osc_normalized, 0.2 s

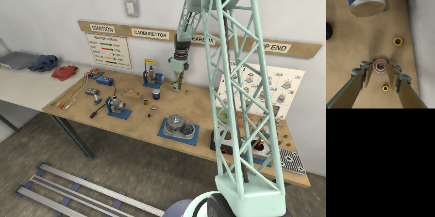R 850 -168 27, 0 0 -100, 59 -81 0, 40. Base. Camera 58 187 669, 67 -20 -71, -29 -96 0

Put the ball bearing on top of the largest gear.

[0.001, 0.000, 0.037, 0.000, 0.000, 0.000, 0.65, 0.000, 0.000, 0.000]
